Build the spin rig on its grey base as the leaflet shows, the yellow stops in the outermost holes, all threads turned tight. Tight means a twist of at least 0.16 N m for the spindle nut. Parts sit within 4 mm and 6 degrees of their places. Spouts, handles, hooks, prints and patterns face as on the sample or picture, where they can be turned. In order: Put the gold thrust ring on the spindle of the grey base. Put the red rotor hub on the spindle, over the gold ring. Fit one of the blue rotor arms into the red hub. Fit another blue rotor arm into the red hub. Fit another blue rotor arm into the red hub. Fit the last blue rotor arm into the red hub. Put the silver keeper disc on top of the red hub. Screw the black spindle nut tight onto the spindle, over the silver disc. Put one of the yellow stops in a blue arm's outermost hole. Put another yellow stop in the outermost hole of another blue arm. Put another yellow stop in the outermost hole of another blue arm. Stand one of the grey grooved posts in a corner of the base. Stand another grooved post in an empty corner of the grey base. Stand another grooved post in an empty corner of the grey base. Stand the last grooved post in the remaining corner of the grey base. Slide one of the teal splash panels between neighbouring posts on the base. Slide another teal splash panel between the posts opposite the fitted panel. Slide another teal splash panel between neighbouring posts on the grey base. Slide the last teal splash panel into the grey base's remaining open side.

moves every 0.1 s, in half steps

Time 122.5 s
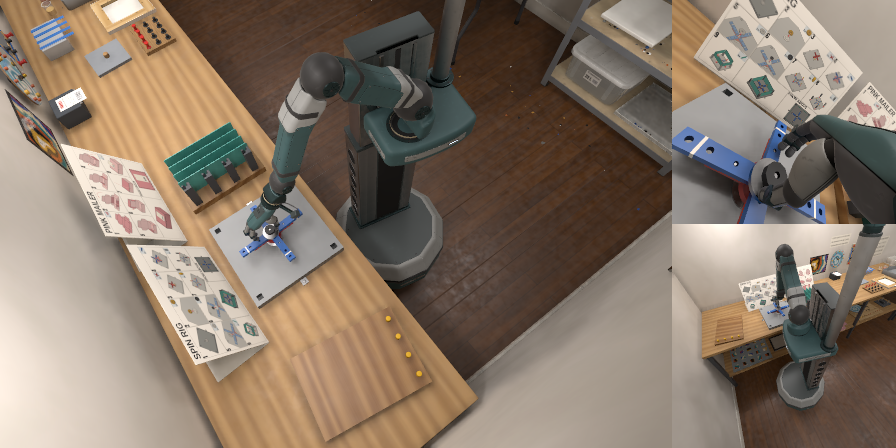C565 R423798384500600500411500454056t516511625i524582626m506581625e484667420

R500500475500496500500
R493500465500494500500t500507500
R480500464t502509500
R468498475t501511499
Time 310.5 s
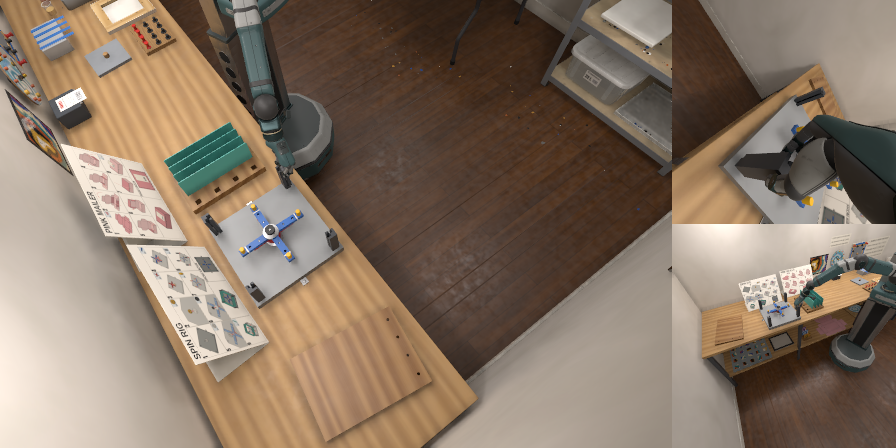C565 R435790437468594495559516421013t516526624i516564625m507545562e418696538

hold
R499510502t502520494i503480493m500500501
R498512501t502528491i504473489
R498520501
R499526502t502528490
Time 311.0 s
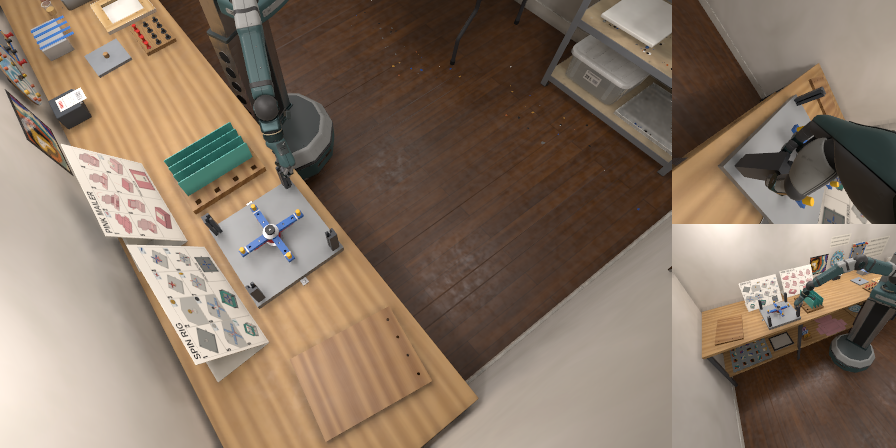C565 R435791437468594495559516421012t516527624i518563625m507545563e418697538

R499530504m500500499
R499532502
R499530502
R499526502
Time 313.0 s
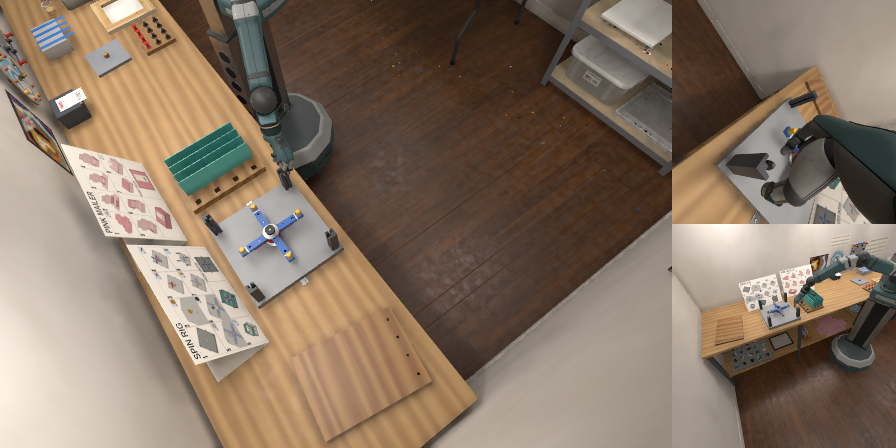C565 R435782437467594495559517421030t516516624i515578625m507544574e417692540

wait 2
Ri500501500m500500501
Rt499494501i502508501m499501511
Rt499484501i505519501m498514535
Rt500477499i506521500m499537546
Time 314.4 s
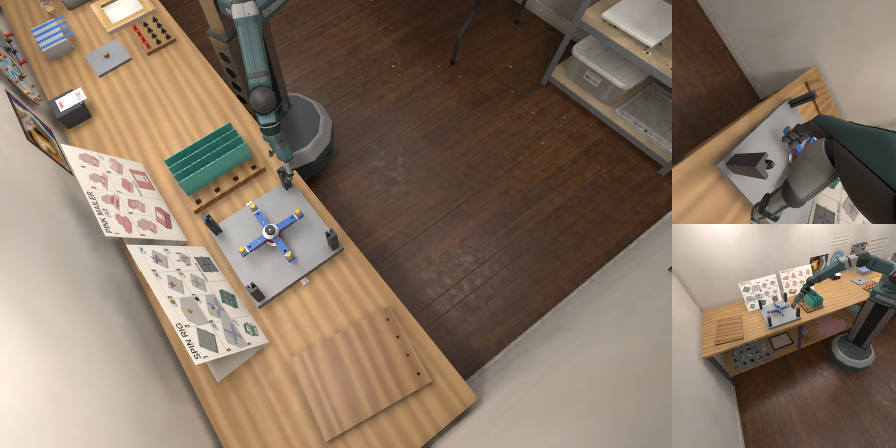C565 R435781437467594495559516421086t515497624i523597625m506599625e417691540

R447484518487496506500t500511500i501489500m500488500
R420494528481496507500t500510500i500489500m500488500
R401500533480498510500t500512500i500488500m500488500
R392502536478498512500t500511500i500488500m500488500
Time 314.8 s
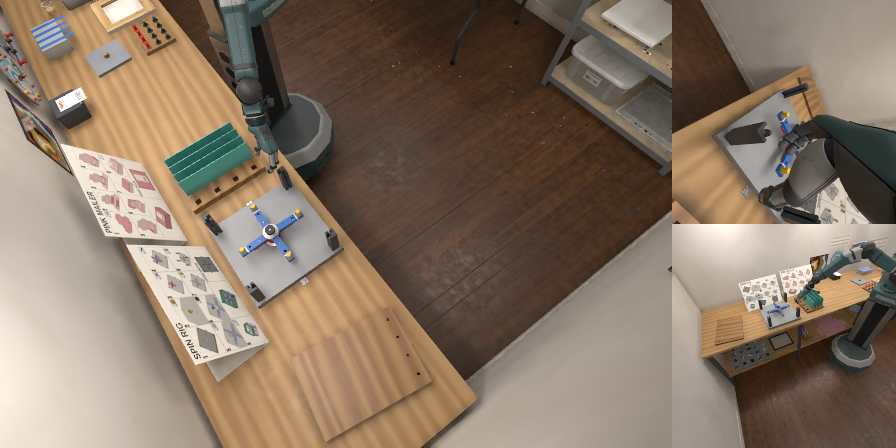C565 R419779442463591482560509421057t515511625i524582625m506584625e410679545

R388502538477498515500t500509500i500488500m500488500
R388502538478498516500t500509500i500488500m500488500
R386502537478500518500t500510500i500492500m500488500
R387506535479502520500t500509500i500494500m500494500
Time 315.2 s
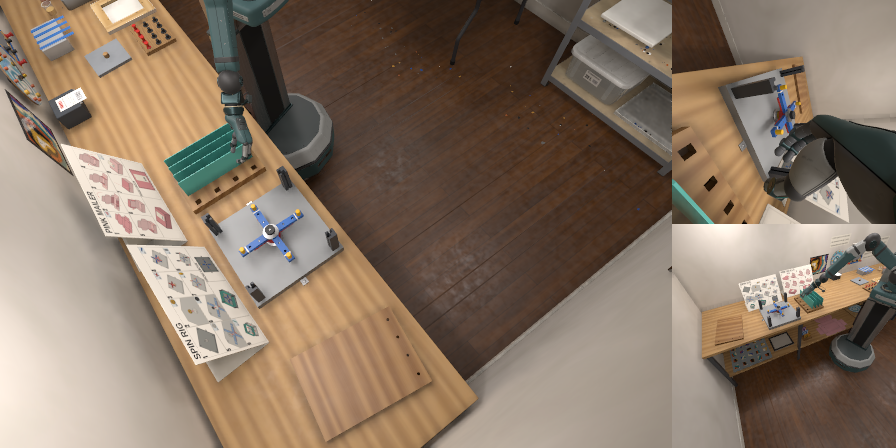C565 R398779448454583468561503420033t515522625i524569626m506571626e401671550

R397512532480502520500t500504500i500496500m500495500
R412522528484502517500t500503499m500497499
R445534517491502511500t501511497i499494499m500493498
R473540509t500501500i500500499m501500500
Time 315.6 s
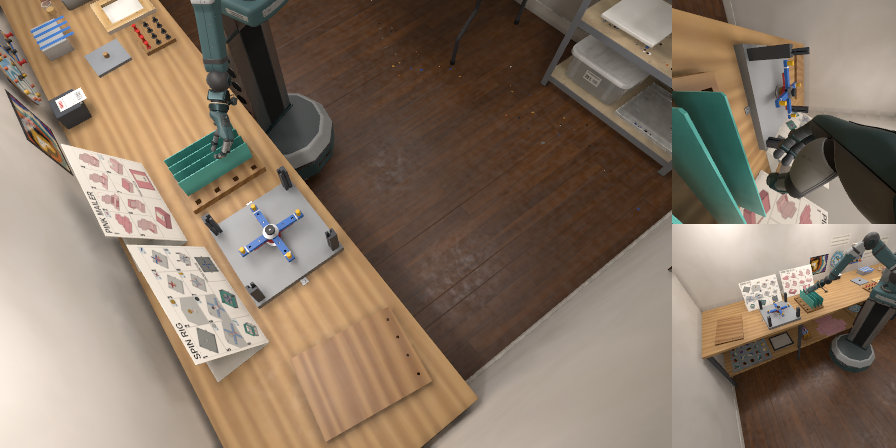C565 R377783454443571458559500419017t515531624i524563625m506563625e394672550

R490526503499500502500i500501500
Rm500503501
R500500500500500500500
hold
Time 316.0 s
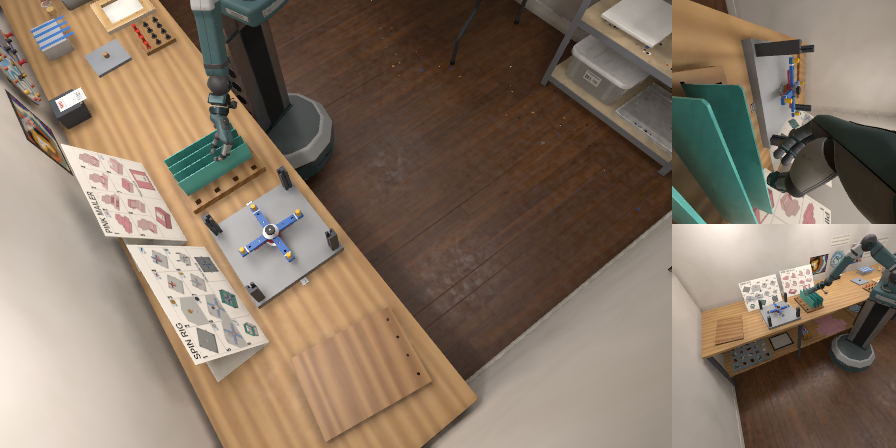C565 R376787455442570458559500419020t515530625i524564625m506564625e394675548

R500504500
R499516498
R498528499
R499536498
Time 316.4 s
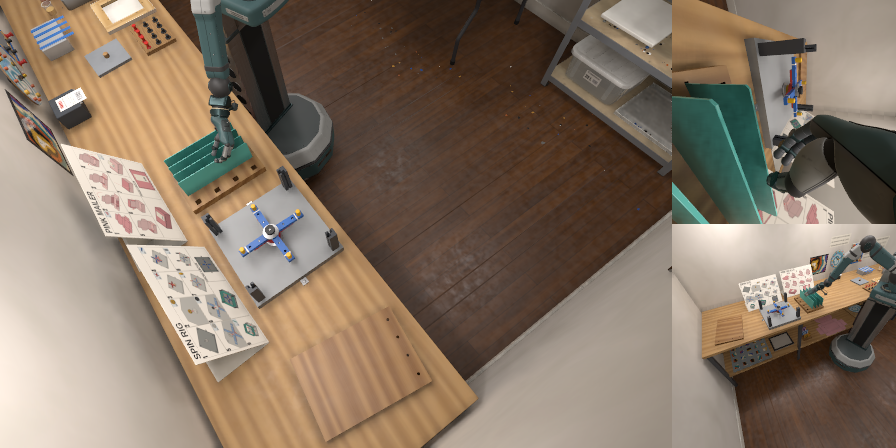C565 R376789454442570458559500419020t515529625i524564625m506564625e393677547

R500536500
R500528500
R501520502t500506500i500495500m500495500
R500512500
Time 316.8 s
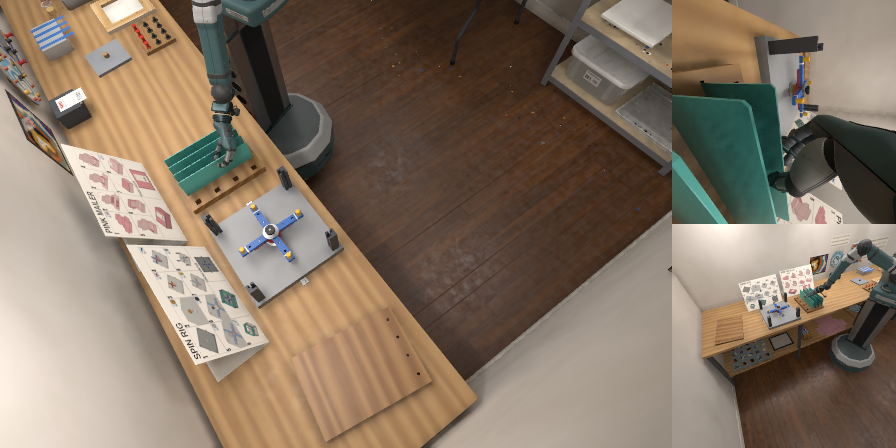C565 R376796454442570458559500419018t515530625i524563625m506563625e393682544

Rt500506500i500495500m500495500
Rt500506500i500495500m500495500
Rt500505500i500495500m500495500
Rt500505500i500494500m500495500
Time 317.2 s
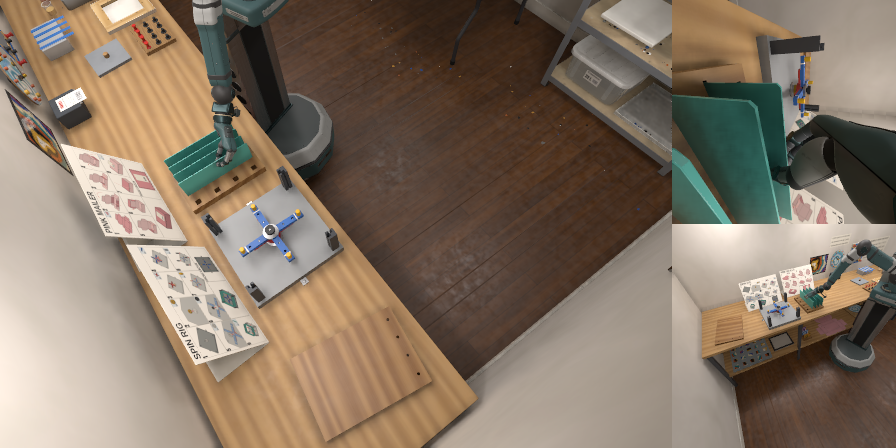C565 R376797454442570458559500419003t515538625i524556626m506556626e393682544

Rt500505500i500494500m500495500
Rt500505498i499498499m500498499
Rt501513495i498495497m500496497
Rt502521491i498492496m499492495
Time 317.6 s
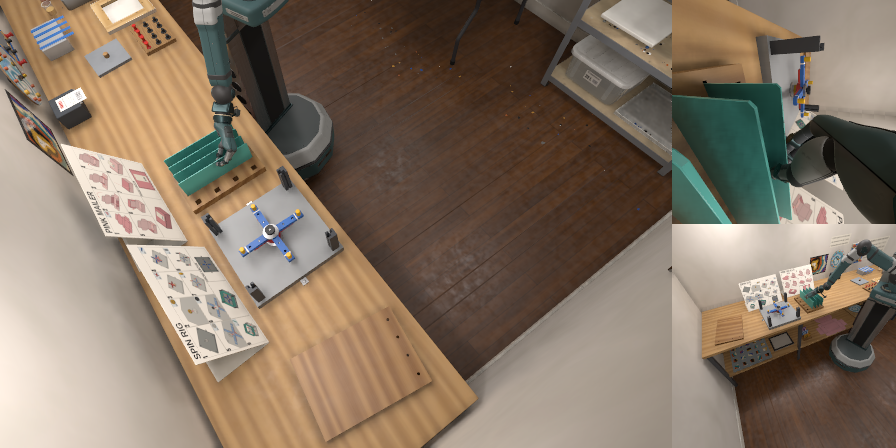C565 R376797454442570458559500419000t515540625i524554626m506554625e393682544

Rt503521491i498490496m499491495
R500498500m499490495
R501486502
R501470502
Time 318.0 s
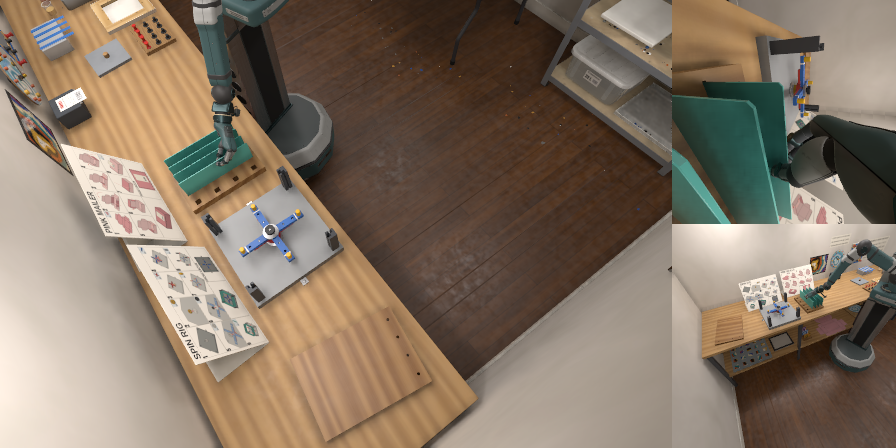C565 R376796454442570458559500419000t515542624i524554625m506554625e393681544

R500448500
R500426500
R500404500
R500388500
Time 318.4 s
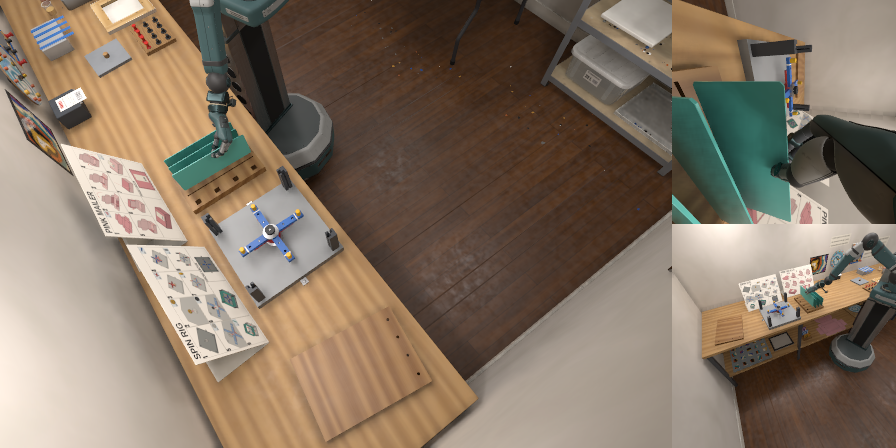C565 R376781454442570458559500419000t515542624i524554625m506554625e394671551

R498384501
R498390501
R498414501
R498442501
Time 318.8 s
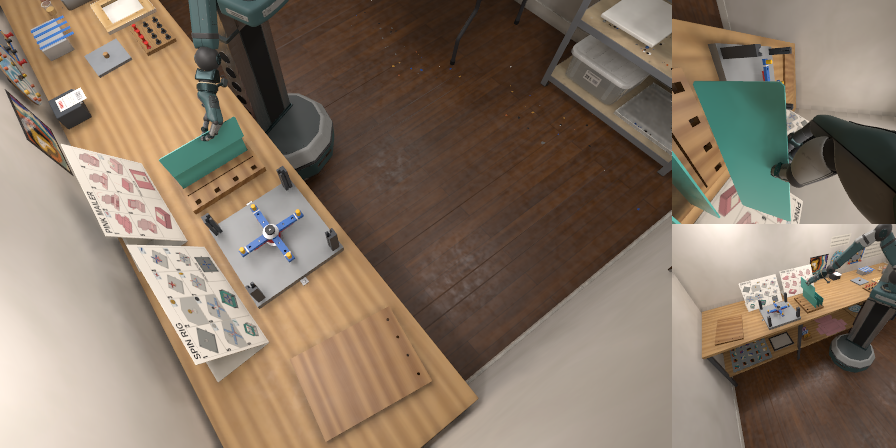C565 R376758454442570458559500419000t515542624i524554625m506554625e395659562

R498472499
R499490498
hold
hold
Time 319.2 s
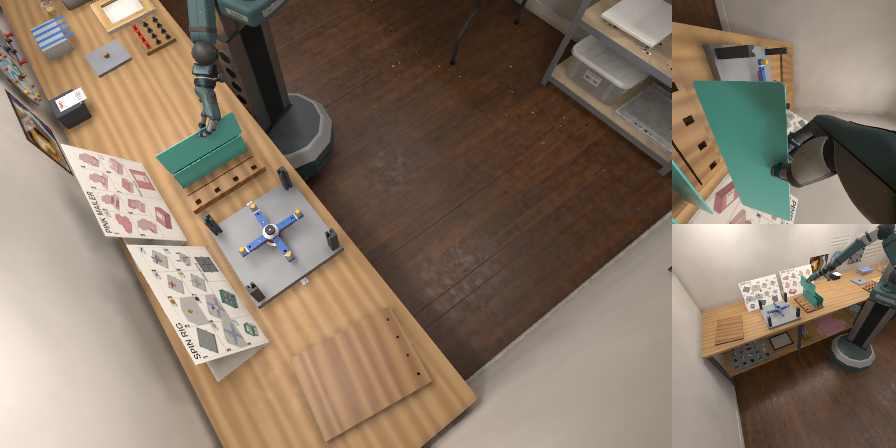C565 R376754454442570458559500419000t515542624i524554625m506554625e396657564

hold
B505500500
B515500500
B525500500
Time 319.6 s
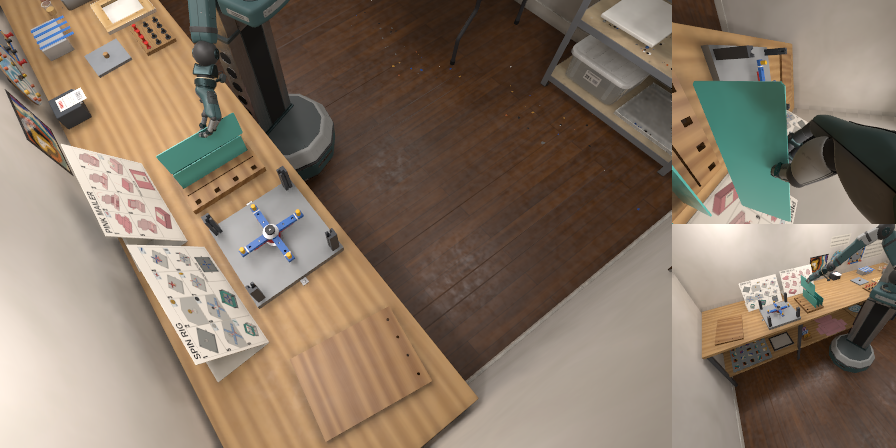C565 R377754454443570458559500419000t515542624i524554625m506554625e398657563

B535500500
B544500500
B551500500
B557500500
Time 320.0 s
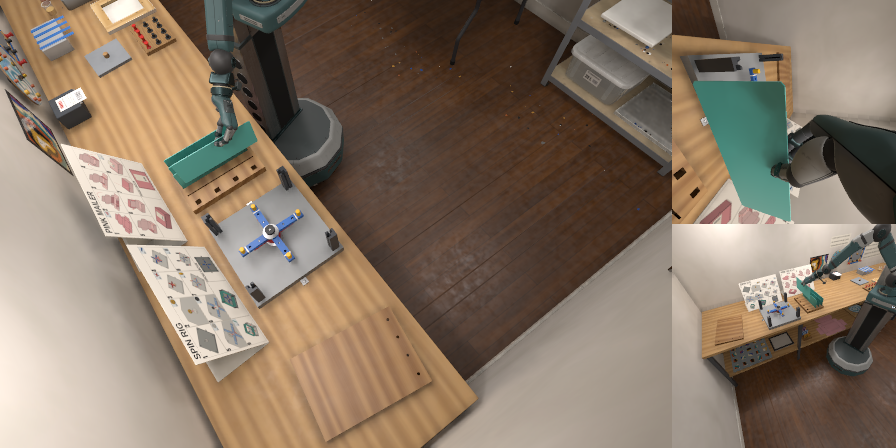C565 R393754443442570458559500419000t515542624i524554625m506554625e413657552

B563500499
B566500499
B567500500
B567500500
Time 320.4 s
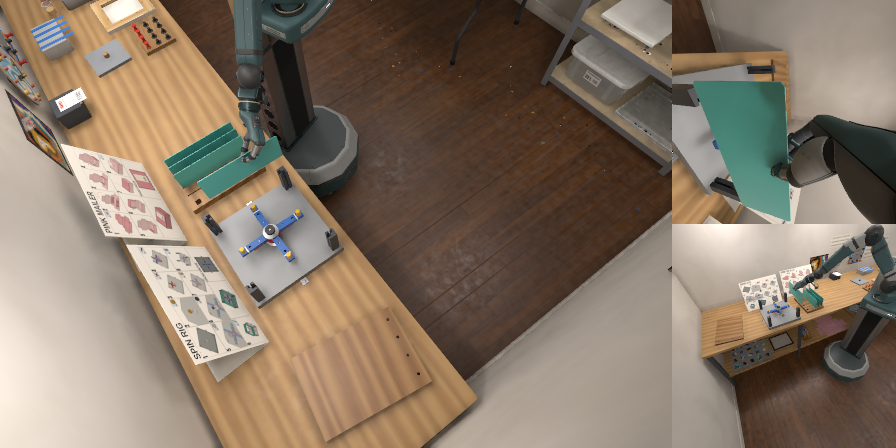C565 R417755427442570458559500419000t515542624i524554625m506554625e436657537

Ri497489495 B566500500
B563500500
B558500500
B551500500
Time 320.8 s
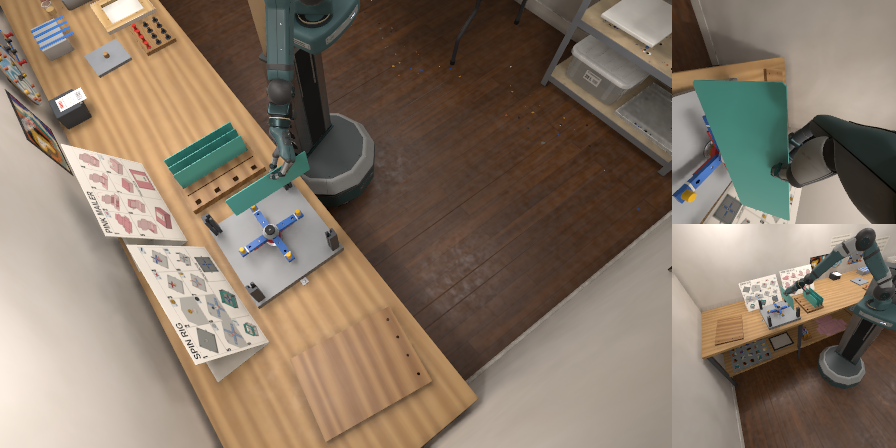C565 R440755411442570458559500419000t515541624i524554625m506554625e459657521

B544500500
B536500500
B526500500
B516500500
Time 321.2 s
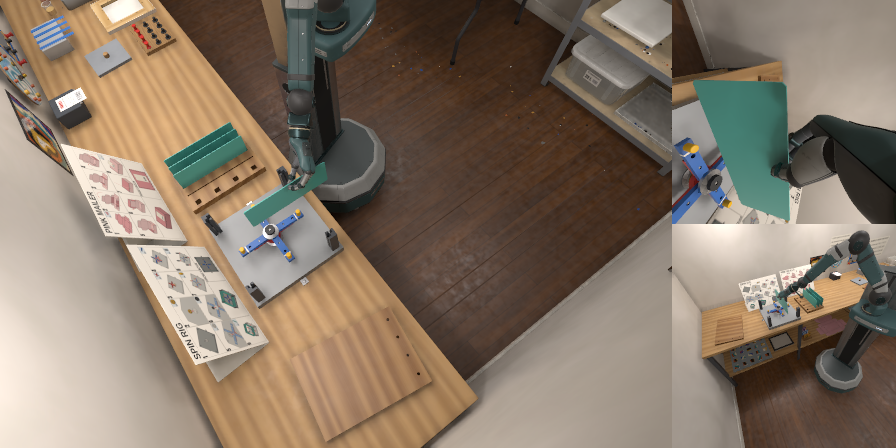C565 R453755402442570458559500419000t515541624i524554625m506554625e472657512

hold
hold
hold
hold
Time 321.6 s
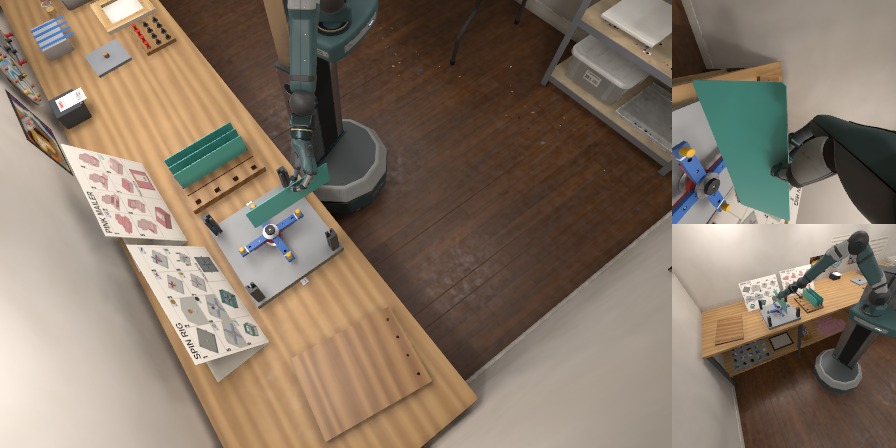C565 R454754402442570458559500419000t515541624i524554625m506554625e474657511

hold
hold
R498498501
hold
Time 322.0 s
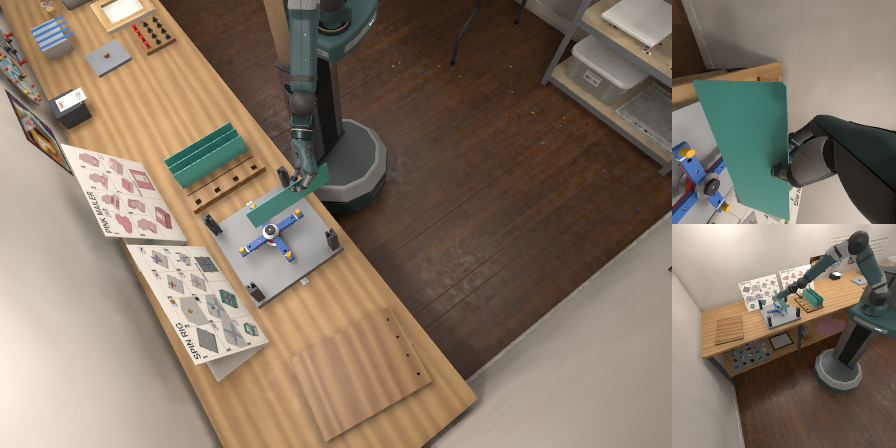C565 R454754402442570458559500419000t515541624i524554625m506554625e474657511

hold
R499500498
R500500484
R500502463
R500506432498498501500
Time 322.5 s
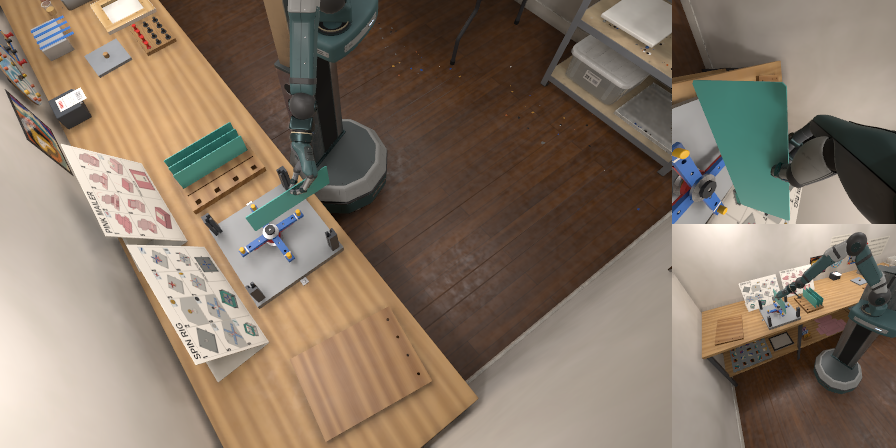C565 R454755399442570458559500419000t515541624i524554625m506554625e473659509

R498508409496498501500
R499510397496498499500
R500508392494498500500
R500508394
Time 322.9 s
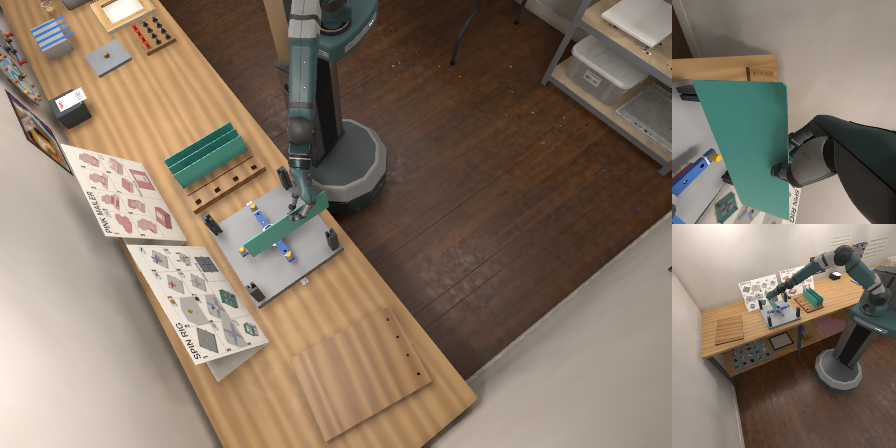C565 R453757376443569456560498420000t515541624i524554625m506554625e473673496

R501508404496498501500
R502512429
R501516458496500499500
R501510481
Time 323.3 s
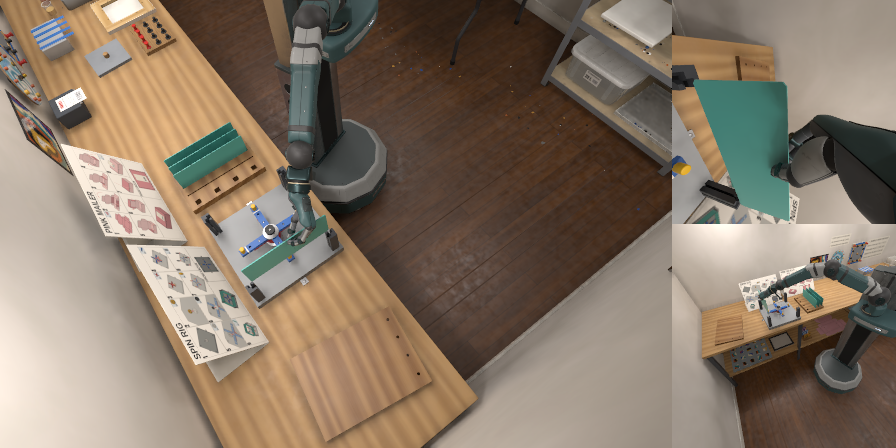C565 R453759361443569455560497420000t515542624i524554625m506554625e472689487

hold
hold
hold
R500502500498500501500
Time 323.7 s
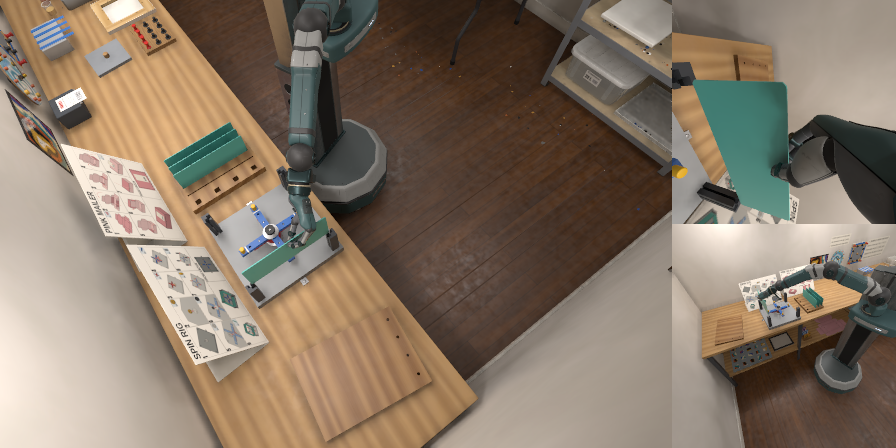C565 R453760360443568454560496420000t515541624i524554625m506554625e472690487

R500504500496500501500
R500504500
R500504500
R500510500
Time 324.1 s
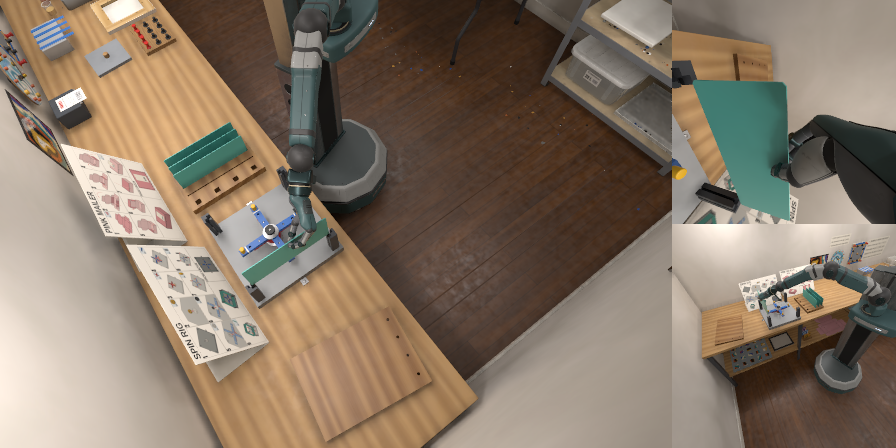C565 R454761359443568453560495420000t515541624i524554625m506554625e472691487

R500518500
R501522502
R501524502
R500528500
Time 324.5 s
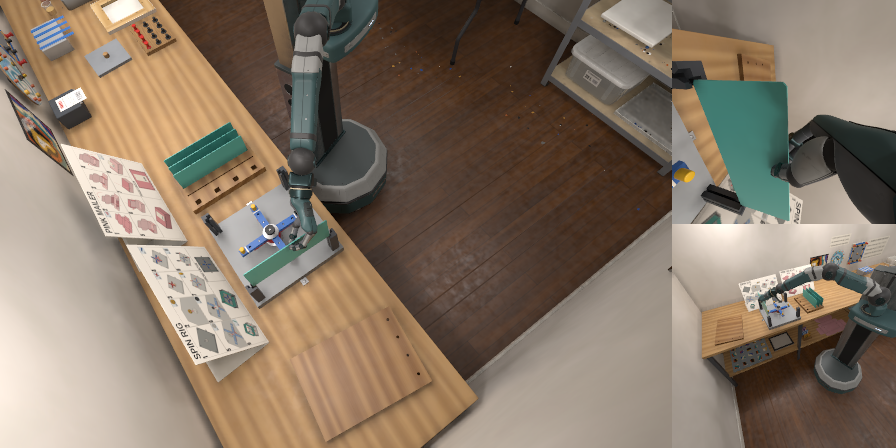C565 R454765360443568453560495420000t515541624i524554625m506554625e472693486

R500536500498500501500
R499546502
R499552502498500501500
R498558501
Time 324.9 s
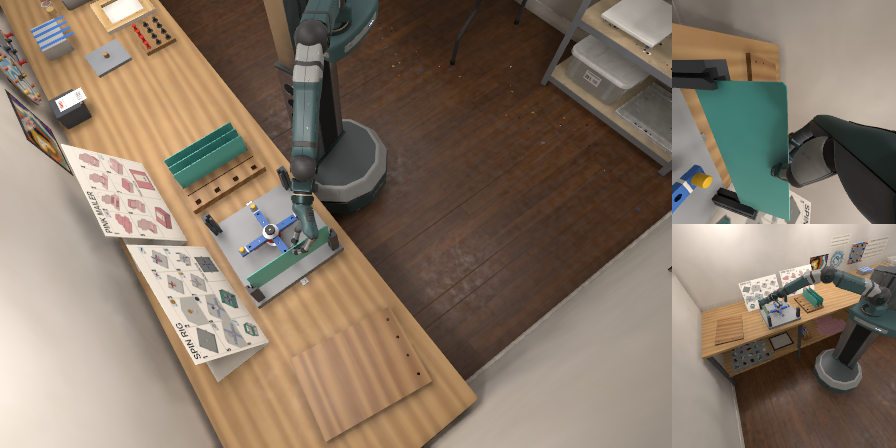C565 R453775360443567452560494420000t515541624i524554625m506554625e472698484

R500560500
R500560500
R501552502
R501538502
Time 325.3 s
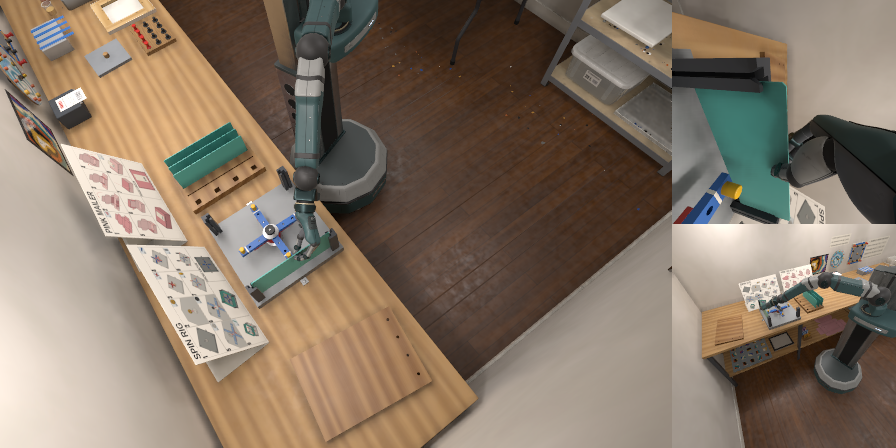C565 R453788360443567452560494420000t515541624i524554625m506554625e472707482

R500522500
R500508500
hold
hold
hold
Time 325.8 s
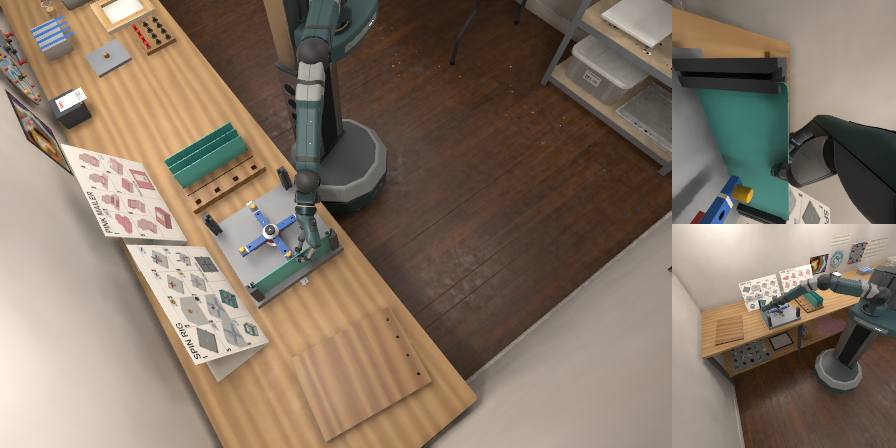C565 R453791360443567452560494420000t515541624i524554625m506554625e472709482

R500502500t501514495i498492497m499492496
Rt500505499i499497499m500497499
Rt500499500i500501500m500501500
R500494500t501497500i500503500m500503500
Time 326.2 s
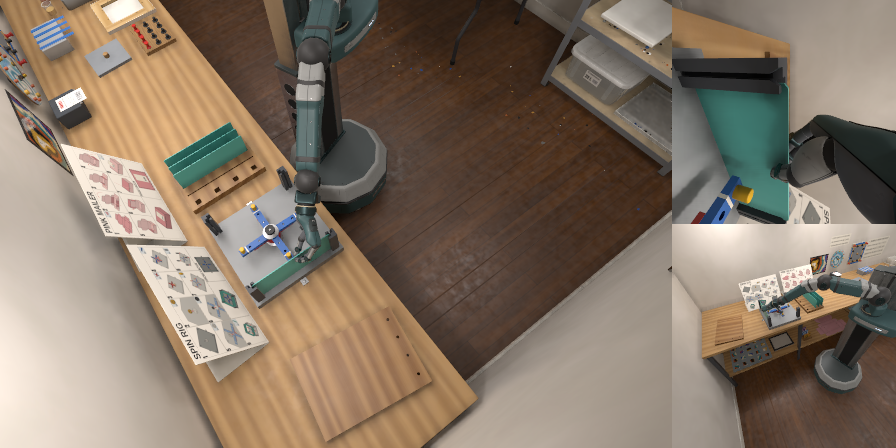C565 R453791360443567452560494420000t514540625i524554625m506555626e472710482

R500476500t501496500i500505500m500505500
R497454503499502498500t500489500i500510500m500510500
R481432513500508492500t500491500i500508500m500507500
R460424527499518482500
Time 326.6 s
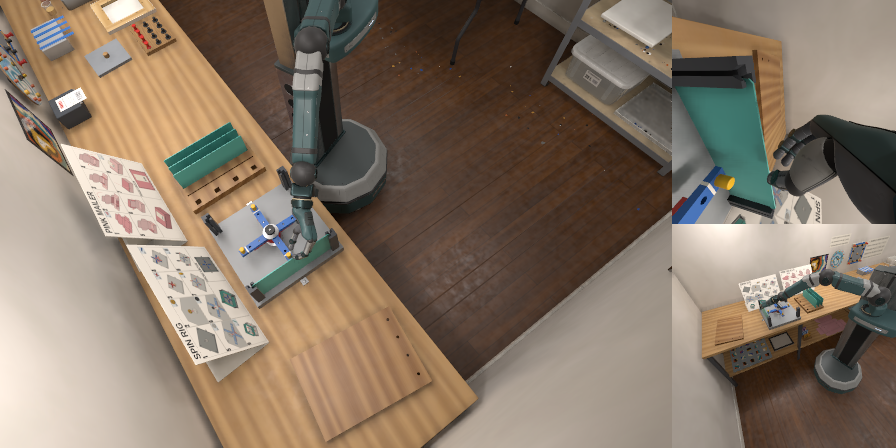C565 R450780361444569454556491418019t515530625i524564625m506564625e471702483

R433448545496530470500t500498500i500501500
R413480561493538460500
R404496565492542456500
R402498566492544456500
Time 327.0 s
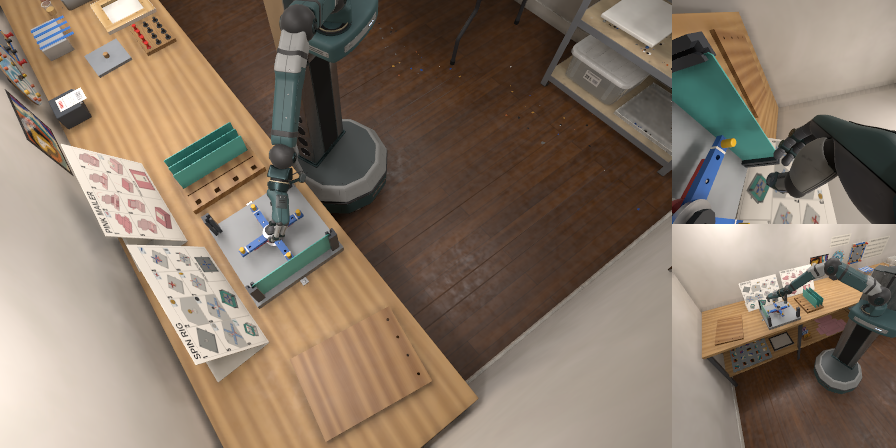C565 R435776373453581464530476408020t515529625i524564625m506564625e464689489

R402498566490544457500
R400496566489544458500
R402498566487544460500
R402500568487544460500
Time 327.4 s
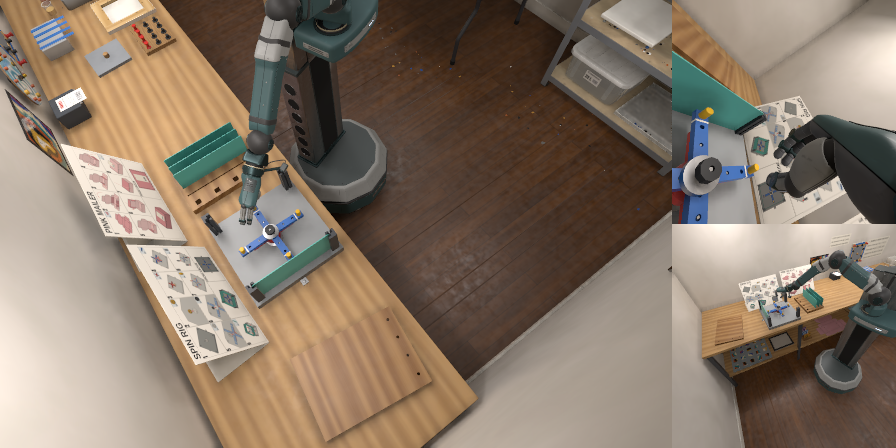C565 R413776389472591469484464408020t515529625i524564625m506564625e454682495

R402498568485546460500
R404500567483546461500
R410500564484542465500
R420506557485538469500
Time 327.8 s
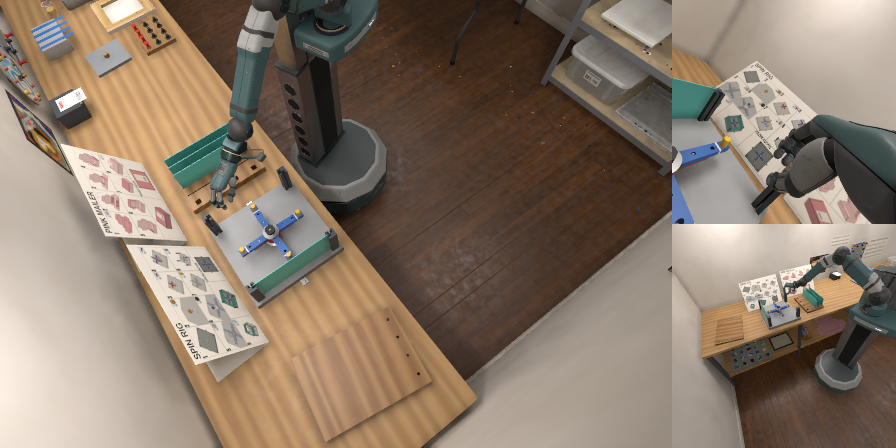C565 R396776401487593466450464422020t515529625i524564625m506564625e446679501

R444520540490526480500
R470532520495512491500
R488526508
R495508503500502500500
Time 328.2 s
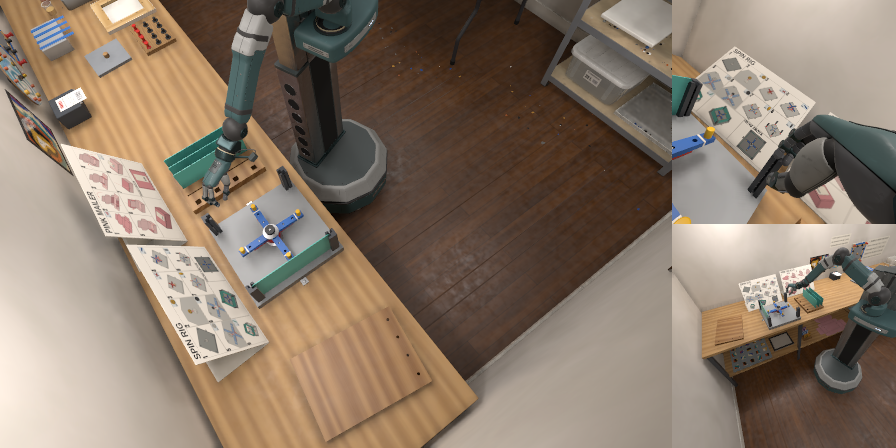C565 R388781406492592463437466430020t515529625i524564625m506564625e441681502

R499500502
hold
hold
B504500496
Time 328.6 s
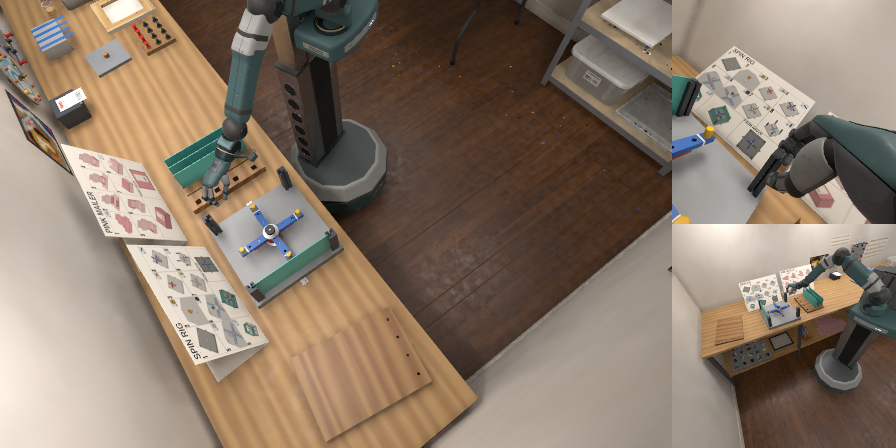C565 R388781406492592463436466431020t515529625i524564625m506564625e441682502

B511500490
B519500482
B526499475
R500500500 B534499468
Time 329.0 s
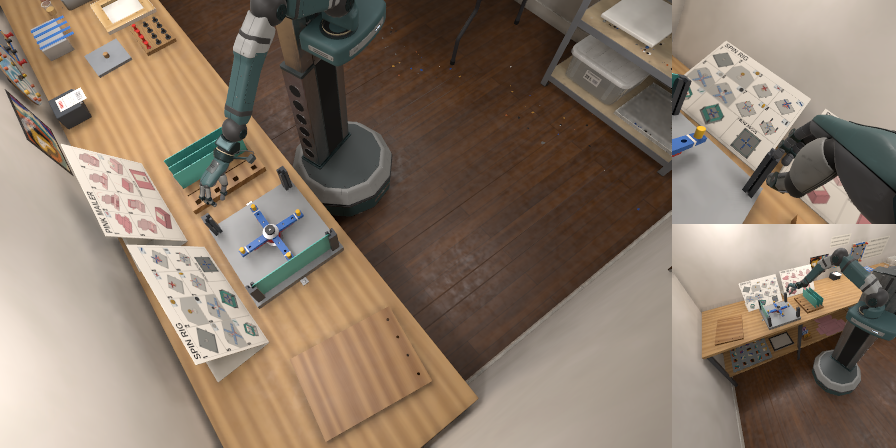C565 R385781406490592463432466435020t515529625i524564625m506564625e444682499

B541499463
R502500499 B547498457
B552498451
R498500501 B557497447
